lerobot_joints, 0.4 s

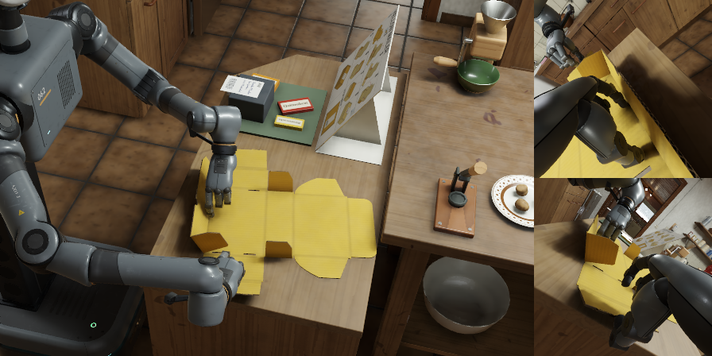R joints 47 55 -36 62 124 -80 -84, 619 -271 845, 4 34 -94, 7 94 34, 28, tips 15 15 108, 27 76 109, 6 44 75, -13 40 67. L joints 30 21 -32 104 56 -81 -36, 528 -7 818, 8 0 -100, -9 100 -1, 47, tips 19 -2 123, 27 -86 124, 6 -44 75, -13 -40 67. Torso joints 596. Base. Camera 862 -1195 2179, -12 69 -72, 98 21 4
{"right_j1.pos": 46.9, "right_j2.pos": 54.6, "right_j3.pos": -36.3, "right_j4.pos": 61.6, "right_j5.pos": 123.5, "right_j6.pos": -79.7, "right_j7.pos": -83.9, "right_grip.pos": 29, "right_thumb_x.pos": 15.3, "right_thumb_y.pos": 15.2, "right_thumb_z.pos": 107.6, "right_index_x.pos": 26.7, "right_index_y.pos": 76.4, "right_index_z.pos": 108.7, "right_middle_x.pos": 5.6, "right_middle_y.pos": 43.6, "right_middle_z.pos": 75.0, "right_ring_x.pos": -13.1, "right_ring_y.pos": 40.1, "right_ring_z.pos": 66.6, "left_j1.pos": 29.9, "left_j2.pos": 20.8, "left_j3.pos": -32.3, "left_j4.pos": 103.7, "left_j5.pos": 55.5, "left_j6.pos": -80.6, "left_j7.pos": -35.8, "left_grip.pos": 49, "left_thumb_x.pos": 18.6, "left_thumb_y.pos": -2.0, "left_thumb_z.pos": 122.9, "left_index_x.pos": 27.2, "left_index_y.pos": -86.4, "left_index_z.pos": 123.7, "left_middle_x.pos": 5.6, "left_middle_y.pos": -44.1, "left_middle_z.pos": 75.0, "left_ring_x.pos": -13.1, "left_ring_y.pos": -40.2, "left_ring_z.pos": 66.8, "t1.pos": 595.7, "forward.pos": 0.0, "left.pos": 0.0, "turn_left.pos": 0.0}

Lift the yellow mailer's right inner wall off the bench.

{"right_j1.pos": 47.0, "right_j2.pos": 58.4, "right_j3.pos": -36.1, "right_j4.pos": 75.2, "right_j5.pos": 124.2, "right_j6.pos": -74.7, "right_j7.pos": -73.4, "right_grip.pos": 25, "right_thumb_x.pos": 19.1, "right_thumb_y.pos": 18.9, "right_thumb_z.pos": 107.5, "right_index_x.pos": 26.7, "right_index_y.pos": 76.3, "right_index_z.pos": 108.6, "right_middle_x.pos": 5.6, "right_middle_y.pos": 43.5, "right_middle_z.pos": 75.2, "right_ring_x.pos": -13.2, "right_ring_y.pos": 40.2, "right_ring_z.pos": 66.3, "left_j1.pos": 29.4, "left_j2.pos": 20.6, "left_j3.pos": -32.6, "left_j4.pos": 102.8, "left_j5.pos": 55.5, "left_j6.pos": -79.5, "left_j7.pos": -36.5, "left_grip.pos": 34, "left_thumb_x.pos": 18.8, "left_thumb_y.pos": -10.2, "left_thumb_z.pos": 122.9, "left_index_x.pos": 27.2, "left_index_y.pos": -91.2, "left_index_z.pos": 123.7, "left_middle_x.pos": 5.6, "left_middle_y.pos": -44.1, "left_middle_z.pos": 75.1, "left_ring_x.pos": -13.1, "left_ring_y.pos": -40.2, "left_ring_z.pos": 66.9, "t1.pos": 594.5, "forward.pos": -0.1, "left.pos": 0.0, "turn_left.pos": 0.1}
